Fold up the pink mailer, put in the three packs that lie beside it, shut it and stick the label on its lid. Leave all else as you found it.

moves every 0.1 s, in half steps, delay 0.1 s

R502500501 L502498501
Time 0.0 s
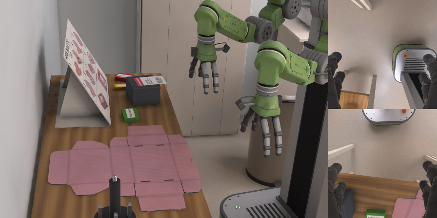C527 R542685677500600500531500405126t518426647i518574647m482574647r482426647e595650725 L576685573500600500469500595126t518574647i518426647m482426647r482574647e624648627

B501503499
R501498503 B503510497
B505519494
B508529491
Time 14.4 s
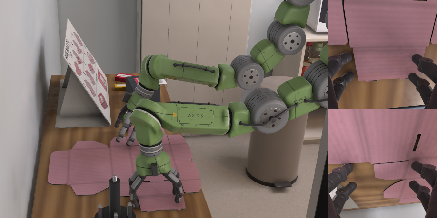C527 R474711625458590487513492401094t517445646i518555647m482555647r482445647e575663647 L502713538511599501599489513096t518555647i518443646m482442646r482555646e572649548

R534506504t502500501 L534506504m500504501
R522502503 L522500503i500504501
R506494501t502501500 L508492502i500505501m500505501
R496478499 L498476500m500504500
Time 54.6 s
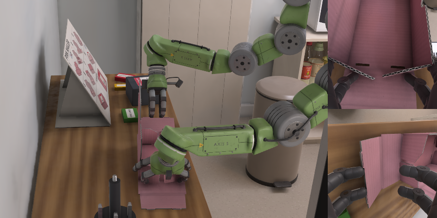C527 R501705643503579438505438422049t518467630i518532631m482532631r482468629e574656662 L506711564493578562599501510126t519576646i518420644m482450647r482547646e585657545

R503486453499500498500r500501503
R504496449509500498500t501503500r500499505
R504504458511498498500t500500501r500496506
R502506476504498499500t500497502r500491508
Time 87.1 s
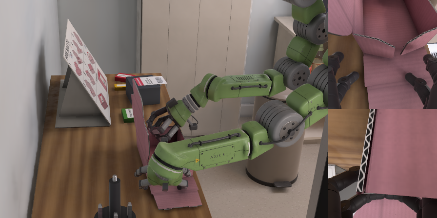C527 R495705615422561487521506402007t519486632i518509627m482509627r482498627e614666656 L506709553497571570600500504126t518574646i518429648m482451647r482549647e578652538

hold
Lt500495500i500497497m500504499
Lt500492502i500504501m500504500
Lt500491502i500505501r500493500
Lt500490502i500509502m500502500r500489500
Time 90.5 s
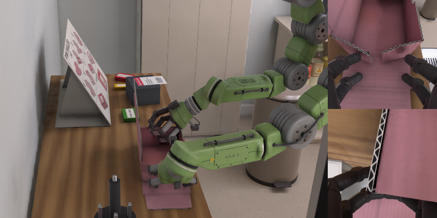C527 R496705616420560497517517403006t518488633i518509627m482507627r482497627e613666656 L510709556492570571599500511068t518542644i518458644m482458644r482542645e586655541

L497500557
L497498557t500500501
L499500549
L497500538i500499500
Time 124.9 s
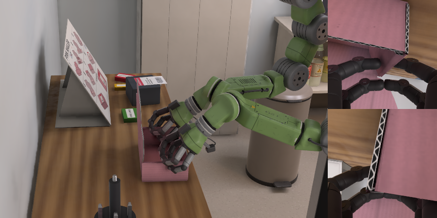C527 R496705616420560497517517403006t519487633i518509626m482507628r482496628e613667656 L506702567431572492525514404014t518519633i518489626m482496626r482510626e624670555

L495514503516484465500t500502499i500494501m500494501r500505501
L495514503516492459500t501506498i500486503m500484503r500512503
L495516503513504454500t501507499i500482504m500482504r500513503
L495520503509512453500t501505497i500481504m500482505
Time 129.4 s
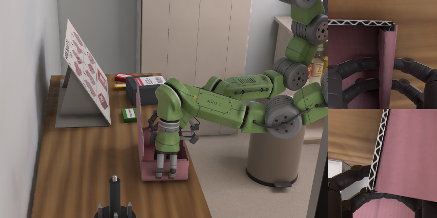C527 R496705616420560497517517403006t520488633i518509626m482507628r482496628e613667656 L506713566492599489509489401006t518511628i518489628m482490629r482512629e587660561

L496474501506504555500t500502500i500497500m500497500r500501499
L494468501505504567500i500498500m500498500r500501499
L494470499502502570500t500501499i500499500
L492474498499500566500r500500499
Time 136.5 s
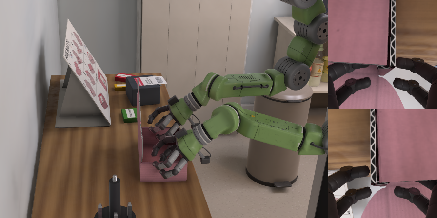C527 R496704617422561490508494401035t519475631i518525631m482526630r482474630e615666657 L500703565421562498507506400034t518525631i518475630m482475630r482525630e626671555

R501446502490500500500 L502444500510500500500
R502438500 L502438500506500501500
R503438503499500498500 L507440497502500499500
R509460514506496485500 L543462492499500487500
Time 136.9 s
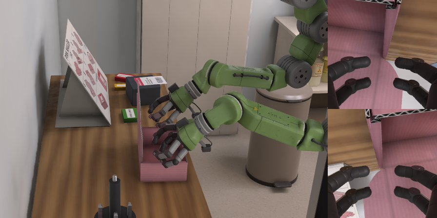C527 R496693618422561485508486401035t519475631i518525631m482526630r482474630e616664657 L501692565421561502507514401034t518525631i518475630m482475630r482525630e625670555

R516486528513494470500 L586490483496500474500
R520500536517492463500 L620506477494498464500
R522502538518490459500 L636510472493496457500
R520504538516488457500 L642512471494496455500
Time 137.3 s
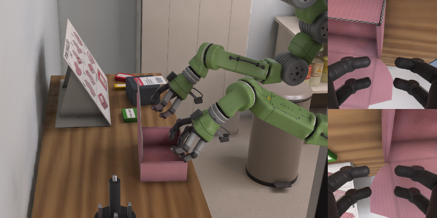C527 R499688623435575487510492401035t519475631i518525631m482526630r482475630e611661654 L517688562432573501510510401034t518525631i518475630m482475630r482525630e632667554

R518504537514488456500 L644512472492498453500
R514504538514488456500 L642514471494498454500e555476502
R512504536512488458500 L636514470498498454500e545490510
R511504531510490465500 L615514473501500459500e533498518
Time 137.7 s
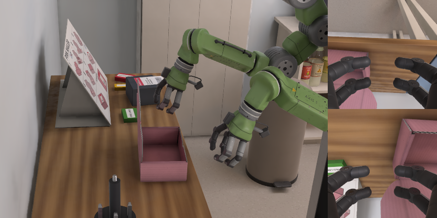C527 R504690631462592492517498402035t519475631i518525631m482526630r482475630e600655651 L548691556458591496514502401034t518525631i518475630m482475630r482525630e646660554

R511502525508492473500 L585510479503502470500e522496520
R507500516504496482500 L548506489502500482500
L519504496
hold
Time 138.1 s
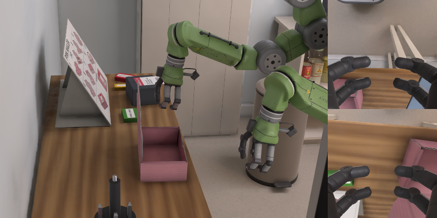C527 R506691636482598495523499403035t519475631i518525631m482526630r482475630e591650651 L566693551478597498513501401034t518525631i518475630m482475630r482525630e652659557

hold
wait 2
L502500500
R504498499 L502500499
hold
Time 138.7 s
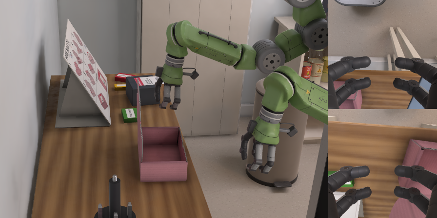C527 R507691636483598495523499403035t519475631i518525631m482526630r482475630e591650651 L567693551479598497514500401034t518525631i518475630m482475630r482525630e652659557

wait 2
R500500500 Lt500502501i500498502m500498502r500501502
Lt500510509i500489510m500489510r500511510
Lt500528516i500472516m500472516r500528516
Lt500539514i500459514m500459514r500541514
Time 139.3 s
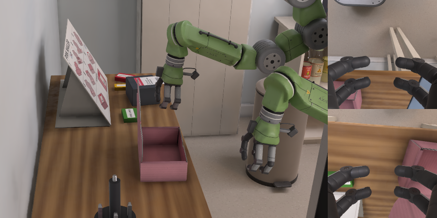C527 R507691636483598495523499403035t519475631i518525631m482526630r482475630e591650651 L567693551479598497514500401039t518528633i518472633m482472633r482528633e652659557

Lt500536507i500463507m500463507r500537507
Lt500522501
Lt500511499i500490499m500491499r500510499
hold
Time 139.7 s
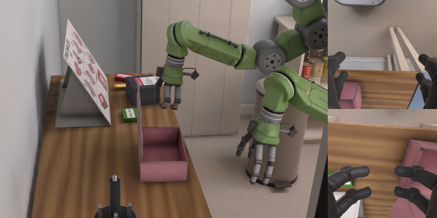C527 R507691636483598495523499403035t519475631i518525631m482526630r482475630e591650651 L567693551479598497514500401124t518569648i518429647m482429647r482571647e652659557

Lr500501500
Rt500499502i500501502m500501502r500499502 Lm500499500
Rt500491509i500511510m500510510r500490510
Rt500475515i500528516m500528516r500472516
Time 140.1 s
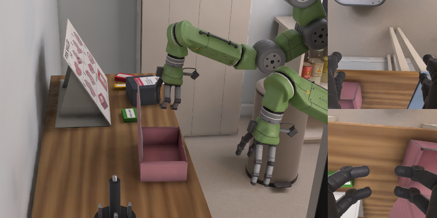C527 R507691636483598495523499403035t519474631i518526631m482526631r482474631e591650651 L567693551479598497514500401126t518574647i518426647m482426647r482574647e652659557

Rt499459514i500541514m500541514r500459514
Rt499461507i500537507m500537507r500463507
Rt500476501
Rt500490499i500510499m500510499r500490499
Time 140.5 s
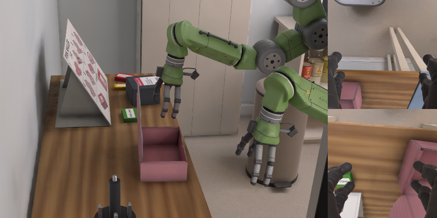C527 R507691636483598495523499403112t518436648i518564648m482564648r482436648e591650651 L567693551479598497514500401126t518574647i518426647m482426647r482574647e652659557

hold
Rm500501500
B501497499
B505486495
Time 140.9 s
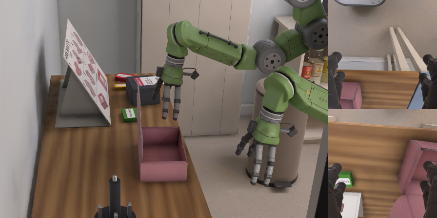C527 R507691636483598495523499403126t518426647i518574647m482574647r482426647e591650651 L567693551479598497514500401126t518574647i518426647m482426647r482574647e652659557

B510471491
B514459487
B515453485
B514456486
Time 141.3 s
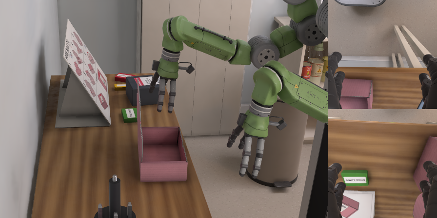C527 R502690652482598496520500402126t518426647i518575647m482574647r482426647e587650662 L560693565479598498511501401126t518574647i518426647m482426647r482574647e646659566

B511466489
B506482494
hold
hold
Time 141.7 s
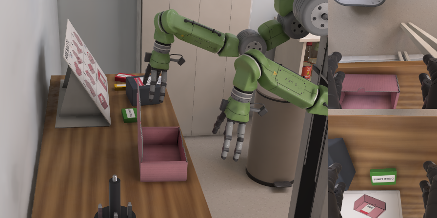C527 R497691669483598495517498402126t518426647i518574647m482574647r482426647e582650677 L552693581479598498508499400126t518574647i518426647m482426647r482574647e638659581

hold
hold
hold
hold
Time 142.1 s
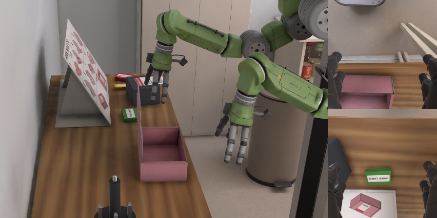C527 R498690666482598496517500402126t518426647i518574647m482574647r482426647e583650676 L553693578479598499508501400126t518574647i518426647m482426647r482574647e638659580

hold
hold
hold
R483504495t500503500i500496500m500497500r500504500
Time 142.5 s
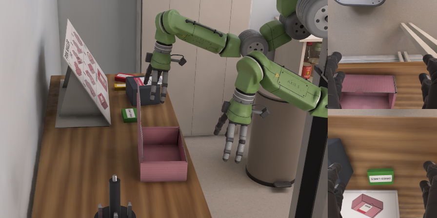C527 R497691667482598496517499402126t518426647i518574647m482574647r482426647e582650677 L553693579479598498508500400126t518574647i518426647m482426647r482574647e638659580

R458514497t500509500i500491500m500491500r500509500
R432522496t500507501i500496501m500496501r500504501
R418526494502500500500t500511503i500483504m500483504r500517504
R424522493t500500499i500498499m500499499r500502499
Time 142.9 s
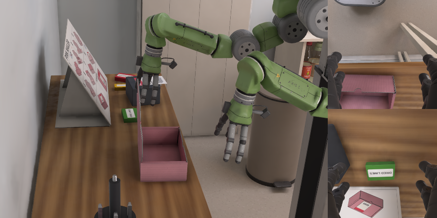C527 R487694666483598496518499402119t518434648i518568647m482568647r482432647e575650676 L553693579479598498508500400126t518574647i518426647m482426647r482574647e638659580

R444516492t500500499
R472508495t500498498i500503497m500503497r500497497
R494500499t500502499i500501499m500500499r500499499
Rt500510501i500484502m500484502r500516502
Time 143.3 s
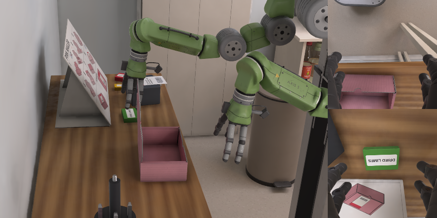C527 R477698665483599497518500402113t518435647i518564647m482564647r482436647e563648675 L553693579479598498508500400126t518574647i518426647m482426647r482574647e638659580

Rt500502500i500499500m500499500r500501500
hold
Rt500496499
R500498500
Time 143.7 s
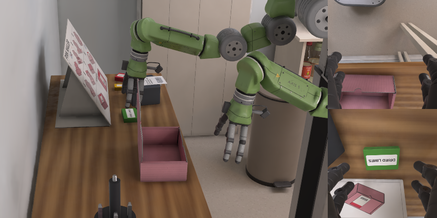C527 R477698665483598497518500402106t518439647i518560647m482561647r482440647e563648675 L553693579479598498508500400126t518574647i518426647m482426647r482574647e638659580

R500498500
Rr500499500
hold
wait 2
R502526500t500506500i500496500m500496500r500505500
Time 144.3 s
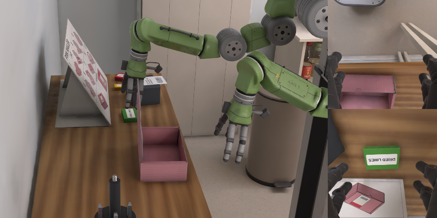C527 R477698665482598497518500402109t518437647i518562647m482562647r482437647e563648675 L553693579479598498508500400126t518574647i518426647m482426647r482574647e638659580

R502552500
R504562499i500496500m500496500r500505500
R502554500i500495500m500496500r500505500
R502540500500498502500t500501500m500496500
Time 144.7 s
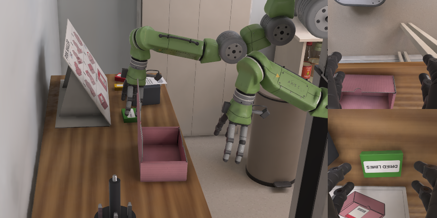C527 R477706665483598497518500402100t518443647i518559647m482559647r482442647e564651675 L553693579479598498508500400126t518574647i518426647m482426647r482574647e638659580

R502526500t500501500
Ri500496500m500496500r500504500
R502504500t500508501i500485501m500486501r500515501
Rt500500501i500498500m500498500r500502500
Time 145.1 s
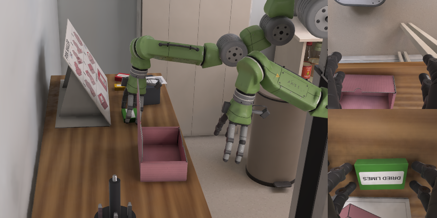C527 R477713665482598497518500402095t518444647i518555647m482555647r482445647e564653675 L553693579479598498508500400126t518574647i518426647m482426647r482574647e638659580

Rt500499500i500503500m500503500r500496500
R502500500t500497499i500507499
Rt500501499i500499499m500498499r500503499
Rt500508500i500491500m500489500r500511500
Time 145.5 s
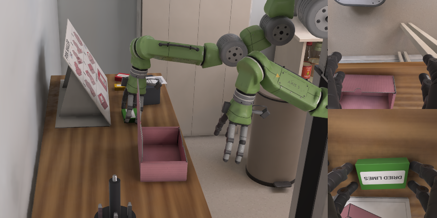C527 R477713665482598497518500402092t518445647i518553647m482554647r482447647e564653675 L553693579479598498508500400126t518574647i518426647m482426647r482574647e638659580

Rt500508500i500489500
Ri500494500m500495500r500505500
Rt500505500i500495500m500501500r500499500
Rt500498500m500497500r500503500
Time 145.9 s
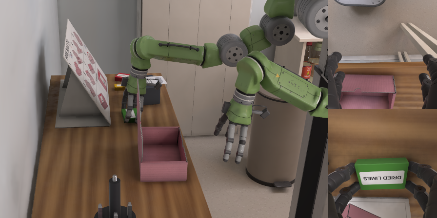C527 R477713665482598497518500402078t518452647i518546646m482547647r482454647e564653675 L553693579479598498508500400126t518574647i518426647m482426647r482574647e638659580

Rt500501500i500491500m500491500r500510500
Rt500503500i500488500m500487499r500513499
Rm500489499r500512499
hold
R502498500t500504500
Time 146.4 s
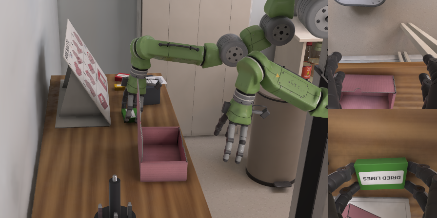C527 R477713665482598497518500402076t518452647i518544647m482545647r482454647e564653675 L553693579479598498508500400126t518574647i518426647m482426647r482574647e638659580

R502490500i500491500m500491500
R502476500
R502454500
R502442500
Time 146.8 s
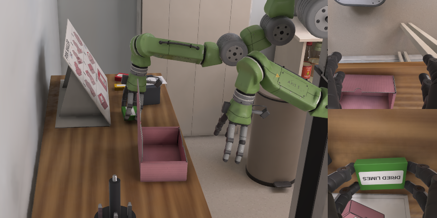C527 R477710665482598497518500402076t518452647i518544647m482544647r482454646e565653675 L553693579479598498508500400126t518574647i518426647m482426647r482574647e638659580

R502458500
hold
hold
hold
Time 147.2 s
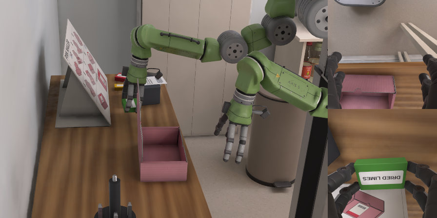C527 R477703665482598497518500402076t518452647i518544647m482544647r482454646e564650675 L553693579479598498508500400126t518574647i518426647m482426647r482574647e638659580

R526486470493498503500
R552474434484496507500
R569466406482494509500
R574464387484494507500
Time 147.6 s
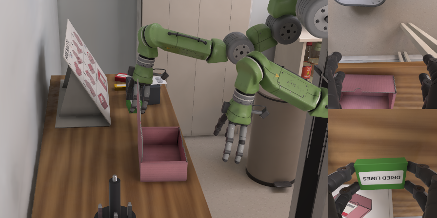C527 R483700656479597490520494402076t518452647i518544647m482544647r482454646e570651674 L553693579479598498508500400126t518574647i518426647m482426647r482574647e638659580

R567466374491496503500
R556472366498496498500
R545476360505498495500
R535482356507504495500
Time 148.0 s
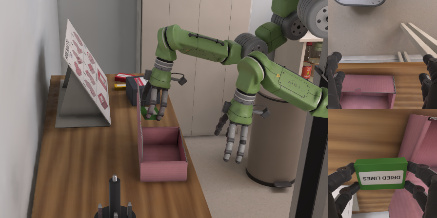C527 R497693629477596486523491403076t518452647i518544647m482544647r482454646e579651670 L553693579479598498508500400126t518574647i518426647m482426647r482574647e638659580

R517492355509512493500e455474421
R502502360511518494500i500491499e441466407
R492504385509520495500e444462411
R488504417507518497500e457466432
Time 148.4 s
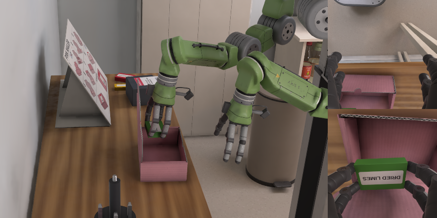C527 R499692599481598496513499401076t518452647i518544647m482544647r482454646e570644654 L553693579479598498508500400126t518574647i518426647m482426647r482574647e638660580

R493502458502510498500
R498498487
R502498502
hold
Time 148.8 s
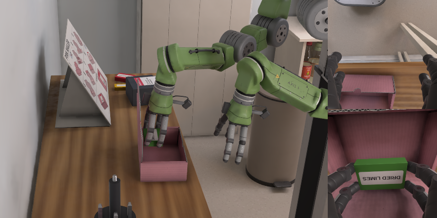C527 R498693590482598500507501400076t518452647i518544647m482544647r482454646e564640644 L553693579479598499508500400126t518574647i518426647m482426647r482574647e638660580

hold
hold
R502520502
R502540502
